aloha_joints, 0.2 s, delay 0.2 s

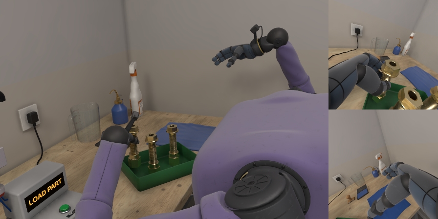R joints -20 68 96 134 93 -91 92, 334 -440 317, 63 57 -53, 67 -74 -1, 83, tips 17 -11 104, 26 92 107, 7 92 107. L joints 76 18 -62 101 55 -52 83, 538 -93 129, -17 -80 -58, -98 21 -1, 16, tips 16 -24 105, 26 -56 106, 7 -56 106. Torso joints 272. Camera 39 660 532, 42 -85 -32, -90 -43 -6
[1.322, 0.318, -1.078, 1.760, 0.952, -0.902, 1.449, 0.20, 0.016, -0.024, 0.105, 0.026, -0.056, 0.106, 0.007, -0.056, 0.106, -0.348, 1.190, 1.677, 2.343, 1.626, -1.585, 1.603, 1.00, 0.017, -0.011, 0.104, 0.026, 0.092, 0.107, 0.007, 0.092, 0.107, 0.272]

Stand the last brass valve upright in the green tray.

[1.268, 0.325, -1.099, 1.757, 0.911, -0.869, 1.432, 0.02, 0.022, -0.053, 0.092, 0.026, -0.036, 0.096, 0.007, -0.044, 0.102, -0.348, 1.189, 1.677, 2.344, 1.626, -1.585, 1.602, 1.00, 0.017, -0.011, 0.104, 0.026, 0.092, 0.107, 0.007, 0.092, 0.107, 0.272]
